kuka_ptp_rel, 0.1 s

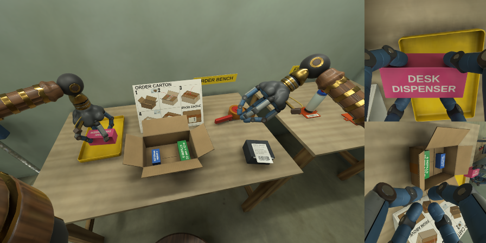R joints 56 77 -71 101 121 -90 -17, 618 -169 304, -24 66 -71, 49 71 50, 19, tips 0 -19 179, 20 0 179, 0 20 179, -20 0 179. L joints 86 91 -93 117 89 -87 2, 531 505 156, 0 0 -100, -87 50 0, 82, tips 0 52 178, 51 1 178, -1 -50 178, -50 0 178. Torso joints 264. Base. Head 9 45. Camera 117 15 731, 70 11 -71, 16 -99 0

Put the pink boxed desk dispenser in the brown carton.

R: PTP_REL {A1 0.02, A2 -0.11, A3 -0.11, A4 0.03, A5 -0.12, A6 0.05, A7 -0.07}
L: PTP_REL {A1 -0.56, A2 1.02, A3 1.91, A4 0.60, A5 1.75, A6 -1.12, A7 -1.87}
L: GRIP(67.4)
SET_torso({t1 1.7})
